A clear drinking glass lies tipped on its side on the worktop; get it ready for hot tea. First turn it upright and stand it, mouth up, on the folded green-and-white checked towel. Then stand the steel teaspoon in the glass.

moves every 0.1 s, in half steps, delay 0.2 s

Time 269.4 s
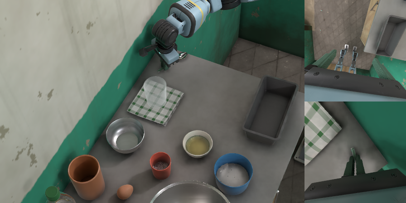C554 R479874558495599510446489583007e540827601 L624809484500600500412500547110e698766469

hold
hold
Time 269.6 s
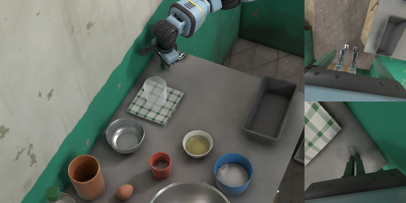C554 R479874558494599510446488583007e540827601 L625809484500600500412500547110e699766469

R499500504
R497486503
R496460496499500501500
R494434486494498506500
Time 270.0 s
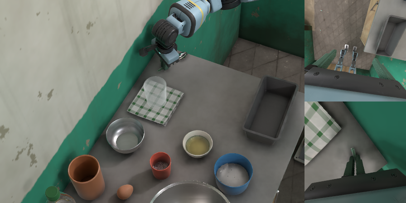C554 R479873558495599511446488583007e540827601 L624809484500600500412500547110e699766469

R494416480489496511500
R494410475483494517500
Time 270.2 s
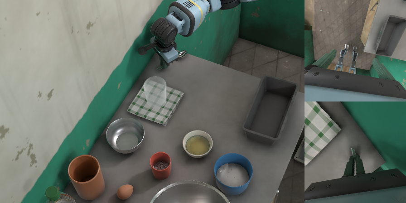C554 R479870557494599511446488583007e540826601 L624809484501600500412501547110e698766469

R493410473479492521500
R491412469478492523500e499470527
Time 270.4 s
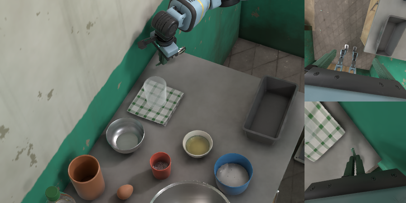C554 R478861555490599506445489583007e540823602 L624808484500600500412500547110e699766469

R490418462478492526500e500476520
R487424456478492526500
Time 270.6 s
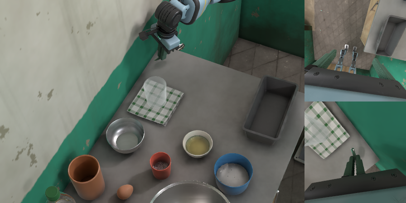C554 R477851552482598499444491582007e539821604 L624808484500600500412500547110e698766469

R487438451476490524500
R486448446476490524500
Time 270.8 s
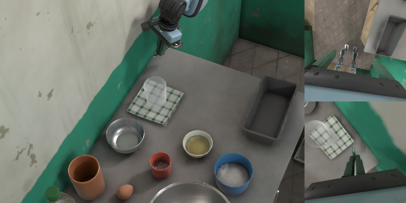C554 R476841548472596490442492581007e539818607 L624808484500600500412500547110e699766469

R483456446476490524500
R484462445475490526500
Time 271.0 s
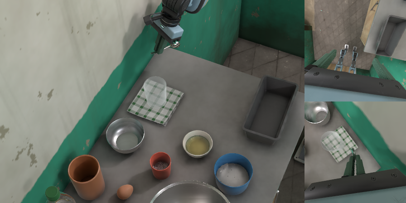C554 R475834543464591480440494580007e539817607 L624809484501600500412500547110e699766469

R486466446476490527500
R487466448476492527500
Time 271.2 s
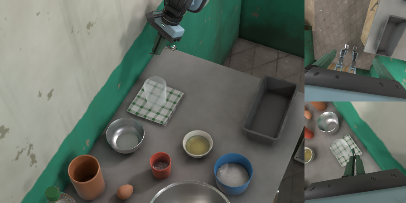C554 R473829537457586471438495578007e539818606 L624809484501600500412500547110e699766469

R488468449475492526500
R488470452475490526500
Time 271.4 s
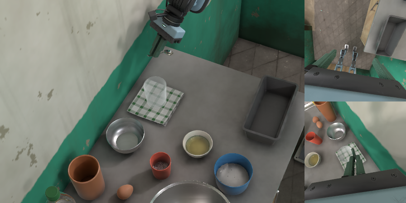C554 R471825531450578462435495576007e539818607 L624809484500600500412500547110e699766469

R488472452476490524500
R488474452476490524500
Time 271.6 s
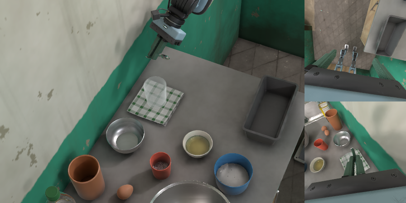C554 R470822526444568454434496575007e540820607 L624809484500600500412500547110e699766469

R486478444479490524500
R481486436480492523500
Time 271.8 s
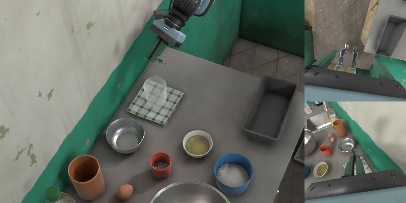C554 R469818520440558446431496572007e540821607 L624808484500600500412500547110e699766469

R483504452487496513500
R489518472494498506500
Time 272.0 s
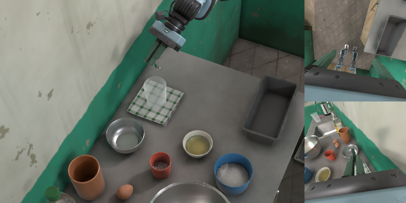C554 R467816514437548439429496570007e540823605 L624808484500600500412500547110e699766469

R494514489
hold
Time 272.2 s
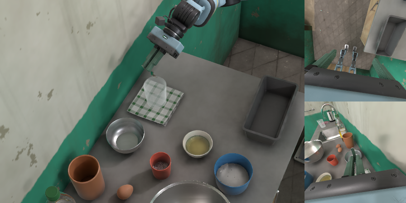C554 R465816509436541435428495569007e540826601 L624809484500600500412500547110e699766469

hold
hold
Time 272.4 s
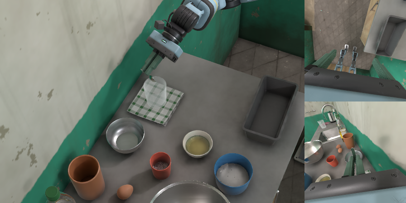C554 R464818507436540435427495569007e540827600 L624809484500600500412500547110e699766469

R500516503
R500536503
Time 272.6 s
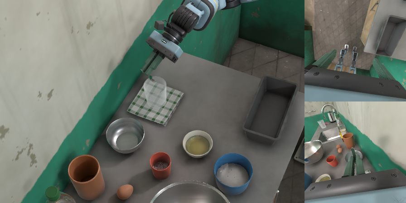C554 R464818507436540435428495569007e540827600 L624808484500600500412500547110e699766469

R501560501e506514520
R501578501e507518521
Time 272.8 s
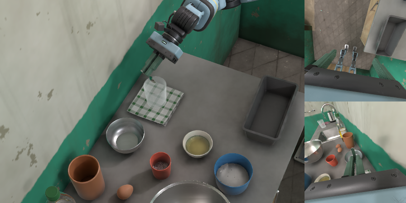C554 R464820507436540435428495569007e541828601 L624809484500600500412500547110e699766469

R501580501e509522517
R501568501
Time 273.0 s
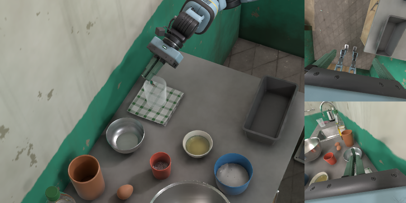C554 R464828507435540435428495569007e541829603 L624809484500600500412500547110e699766469

R503552500
R500536500
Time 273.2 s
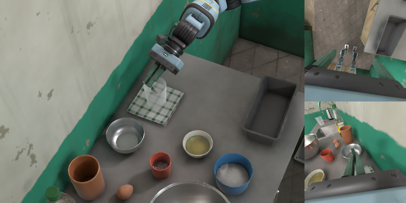C554 R464836508435540435428495569007e542832605 L624809484500600500412500547110e699766469

R500522500
R500514500
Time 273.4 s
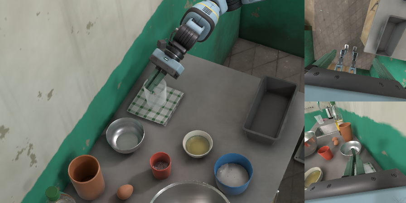C554 R464841508435540435428495569007e543834605 L624808484500600500412500547110e699766469

hold
hold
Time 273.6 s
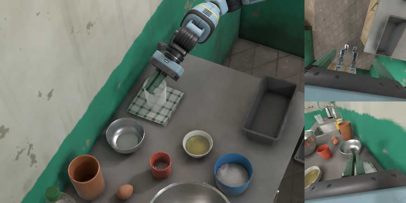C554 R464843508435540435428495569007e543835605 L624808484500600500412500547110e699766469

R500504500500500500523
hold
hold
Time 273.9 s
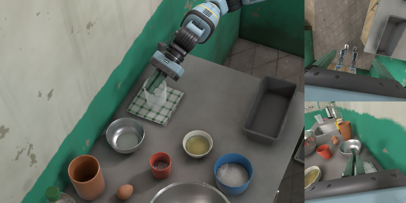C554 R464843508435540435428495569007e543835605 L624808484500600500412500547110e699766469

hold
R503496503
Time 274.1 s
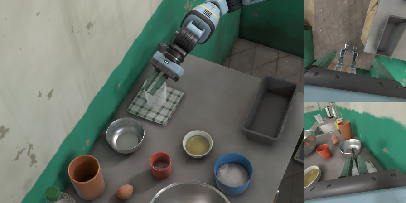C554 R464844508435540435428495569025e544835606 L624809484500600500412500547110e699766469

R509492508
R516484518
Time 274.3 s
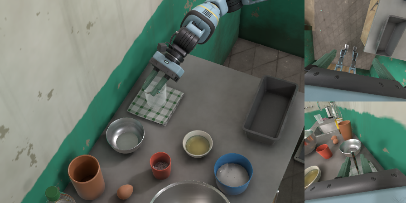C554 R464844508435540435428495569030e544835606 L624809484500600500412500547110e699766469

R527474530
R534456537501500499520
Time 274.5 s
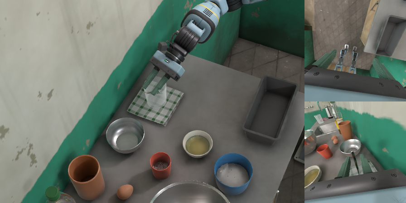C554 R465843508435540435428495569030e544835607 L624809484500600500412500547110e699766469

R537436539
R536420538499500499540
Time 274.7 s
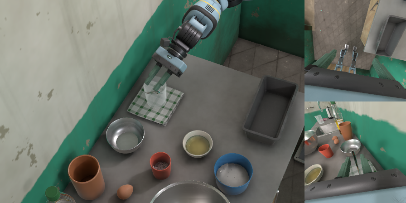C554 R468840511435540435428495569030e544832612 L624809484501600500412500547110e699766469

R530416532499500499540e500410548
R523428522500500500540e503410537
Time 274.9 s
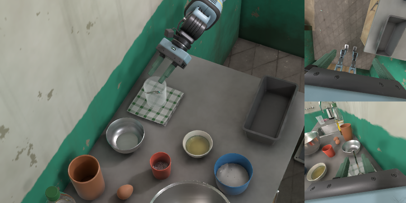C554 R472833516435540435428495569044e544826618 L624808484500600500412500547110e699766469

R517448514500500500537e503418523
R509470508e504442513
